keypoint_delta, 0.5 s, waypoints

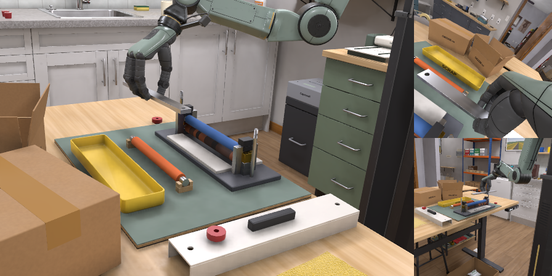R -122 300 1083, 7 99 -11, -81 -1 -59, 22, tips 19 33 149, 27 75 150, 6 75 150, -16 73 146. Base. Camera 421, 2 36 93, 100 -5 0

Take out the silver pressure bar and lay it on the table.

R434554554490500490514500507t500524492i500486496m500495498r500496499 B500500500
